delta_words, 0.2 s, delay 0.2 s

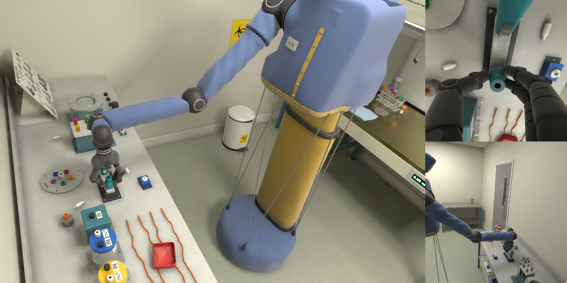R -315 1057 965, 2 100 1, 84 -2 54, 25, tips 0 -25 176, 15 22 178, -15 23 178. Base. Camera 1137, 8 62 78, 99 -14 0

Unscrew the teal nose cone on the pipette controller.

R left 1 away 1 cw 1 open 2t500498500i500502500m500502500 B500500500
